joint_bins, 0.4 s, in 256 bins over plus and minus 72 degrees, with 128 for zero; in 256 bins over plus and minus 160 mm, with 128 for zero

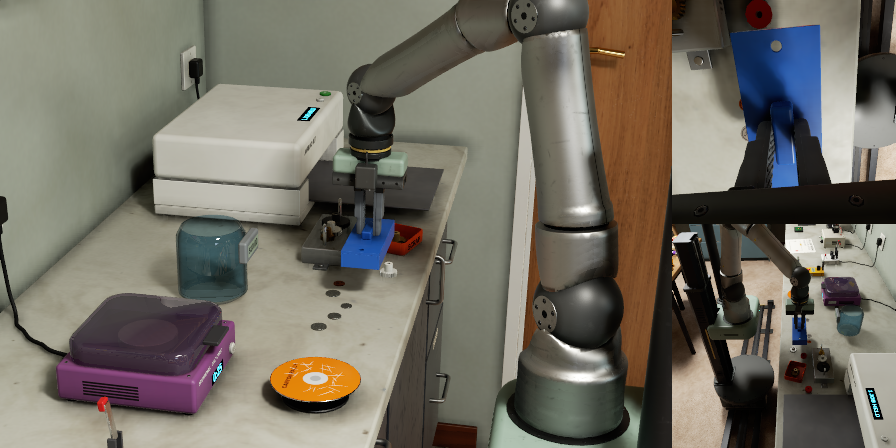R joints 51 9 13 114 -2 57 -127, 368 -264 102, 0 0 -100, -100 -1 0, 15. Torso joints 369. Camera 77 1369 752, 19 -91 -36, -98 -21 1

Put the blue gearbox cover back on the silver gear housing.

129 149 125 93 125 142 124 0 128
